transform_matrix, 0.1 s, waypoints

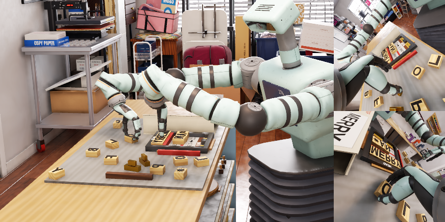R 608 -196 32, 0 0 -100, -46 89 0, 37, tips 13 11 105, 18 62 106, 3 60 106. L 580 75 122, 0 1 -100, 36 93 0, 53, tips 13 -6 105, 18 -72 105, 4 -72 105. Base. Camera 1063 1618 617, -30 -92 -26, -95 32 -3
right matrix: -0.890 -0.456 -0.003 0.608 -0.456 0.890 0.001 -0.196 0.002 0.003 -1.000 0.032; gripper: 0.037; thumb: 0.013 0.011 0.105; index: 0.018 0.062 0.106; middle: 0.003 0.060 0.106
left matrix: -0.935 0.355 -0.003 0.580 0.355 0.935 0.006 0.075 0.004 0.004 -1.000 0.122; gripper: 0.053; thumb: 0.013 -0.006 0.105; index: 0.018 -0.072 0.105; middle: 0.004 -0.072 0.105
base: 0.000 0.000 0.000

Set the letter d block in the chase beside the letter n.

right matrix: -0.890 -0.455 -0.003 0.608 -0.455 0.890 0.001 -0.196 0.002 0.002 -1.000 0.032; gripper: 0.023; thumb: 0.013 0.012 0.105; index: 0.018 0.057 0.105; middle: 0.003 0.059 0.106
left matrix: -0.934 0.356 0.002 0.580 0.356 0.934 0.003 0.075 0.000 0.004 -1.000 0.121; middle: 0.004 -0.073 0.105
base: 0.000 -0.001 0.001
